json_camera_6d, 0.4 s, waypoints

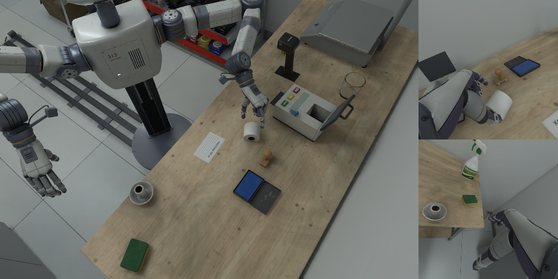R -466 107 861, 8 49 87, 40 78 -48, 96, tips 15 -12 123, 21 106 124, 4 106 125, -13 107 122, -28 104 102. L 169 -74 1081, 0 79 61, -70 -44 57, 53, tips 15 -1 125, 15 -93 126, 6 -44 74, -10 -40 66, -22 -39 60. Base. Camera 1008, -8 -49 -87
{"right": {"position": [-0.466, 0.107, 0.861], "rotation": [0.915, -0.381, 0.137, 0.398, 0.782, -0.480], "gripper": 0.096, "thumb": [0.015, -0.012, 0.123], "index": [0.021, 0.106, 0.124], "middle": [0.004, 0.106, 0.125], "ring": [-0.013, 0.107, 0.122], "little": [-0.028, 0.104, 0.102]}, "left": {"position": [0.169, -0.074, 1.081], "rotation": [-0.718, 0.421, -0.555, -0.696, -0.437, 0.569], "gripper": 0.053, "thumb": [0.015, -0.001, 0.125], "index": [0.015, -0.093, 0.126], "middle": [0.006, -0.044, 0.074], "ring": [-0.010, -0.040, 0.066], "little": [-0.022, -0.039, 0.060]}, "base": [0.000, 0.000, 0.000]}

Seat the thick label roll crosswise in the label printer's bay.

{"right": {"position": [-0.466, 0.107, 0.861], "rotation": [0.915, -0.381, 0.137, 0.397, 0.783, -0.479], "gripper": 0.096, "thumb": [0.015, -0.012, 0.123], "index": [0.021, 0.106, 0.124], "middle": [0.004, 0.106, 0.125], "ring": [-0.013, 0.107, 0.122], "little": [-0.028, 0.104, 0.102]}, "left": {"position": [0.167, -0.072, 1.071], "rotation": [-0.918, 0.361, -0.165, -0.376, -0.658, 0.652], "gripper": 0.053, "thumb": [0.015, 0.000, 0.125], "index": [0.015, -0.094, 0.126], "middle": [0.006, -0.044, 0.074], "ring": [-0.010, -0.040, 0.065], "little": [-0.021, -0.039, 0.060]}, "base": [0.000, 0.000, 0.000]}
